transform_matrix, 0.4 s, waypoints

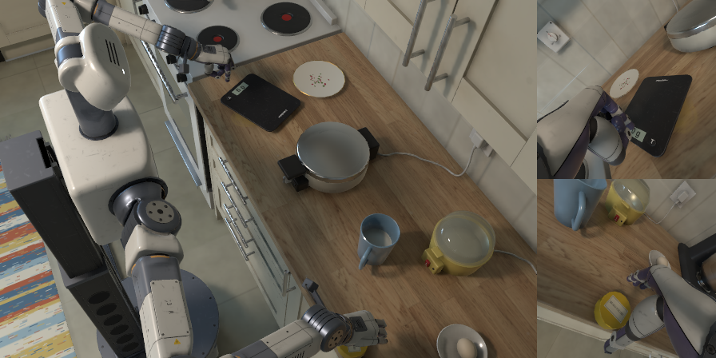R 407 -526 70, 0 0 -100, 100 -10 0, 96, tips 15 -12 123, 21 106 124, 4 106 125, -13 107 122, -28 104 102. L 468 333 108, 25 -7 -97, -93 25 -26, 0, tips 21 -44 80, 17 -48 125, 6 -43 74, -10 -40 66, -22 -38 60. Base. Camera 31 -799 1291, 27 51 -82, 90 -45 1
right matrix: 0.097 0.995 0.004 0.407 0.995 -0.097 0.000 -0.526 0.000 0.004 -1.000 0.070; gripper: 0.096; thumb: 0.015 -0.012 0.123; index: 0.021 0.106 0.124; middle: 0.004 0.106 0.125; ring: -0.013 0.107 0.122; little: -0.028 0.104 0.102
left matrix: -0.259 -0.934 0.247 0.468 -0.966 0.250 -0.067 0.333 0.001 -0.256 -0.967 0.108; gripper: 0.000; thumb: 0.021 -0.044 0.080; index: 0.017 -0.048 0.125; middle: 0.006 -0.043 0.074; ring: -0.010 -0.040 0.066; little: -0.022 -0.038 0.060
base: 0.000 0.000 0.000

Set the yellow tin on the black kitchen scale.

right matrix: 0.097 0.995 0.004 0.410 0.995 -0.097 0.000 -0.530 0.000 0.004 -1.000 0.032; gripper: 0.082; thumb: 0.015 0.007 0.127; index: 0.021 0.095 0.127; middle: 0.004 0.099 0.125; ring: -0.013 0.103 0.122; little: -0.028 0.101 0.103
left matrix: -0.259 -0.934 0.248 0.468 -0.966 0.250 -0.067 0.333 0.001 -0.257 -0.967 0.108; middle: 0.006 -0.043 0.075; ring: -0.010 -0.040 0.067
